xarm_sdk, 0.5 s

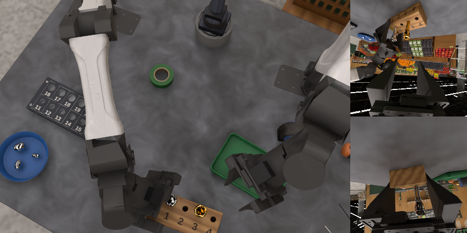R 490 50 22, -1 70 -72, -100 -2 -1, 75. L 432 190 186, 61 -51 -61, 65 76 3, 51. Camera 582 129 943, -31 -13 -94, -37 93 -1
right.set_servo_cartesian([490.5, 50.4, 22.2, -178.8, 44.3, -87.8])
right.set_gripper_position(850)
left.set_servo_cartesian([432.0, 189.9, 186.1, 177.6, 52.6, 137.4])
left.set_gripper_position(578)

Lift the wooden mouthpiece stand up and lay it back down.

right.set_servo_cartesian([489.9, 54.6, 18.7, -178.9, 44.3, -87.9])
right.set_gripper_position(679)
